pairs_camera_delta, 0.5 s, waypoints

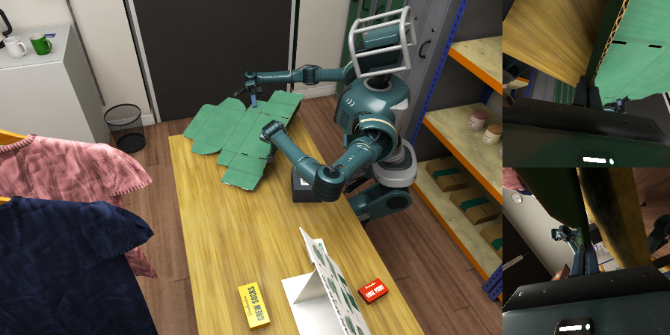R 17 -281 1724, 10 76 -64, 22 61 76, 2. L 103 -92 1491, 14 16 98, -90 -39 19, 2. Base. Camera 1884, -2 -71 -70

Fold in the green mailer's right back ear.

R: position x=+0 y=+2 z=+0 rotation rx=+3.1 ry=-6.4 rz=+4.6 grip=-2 | L: position x=+0 y=+0 z=+2 rotation rx=-0.5 ry=-0.2 rz=+0.2 grip=-2 | base forward=+0 left=+0 turn_left=+0.0
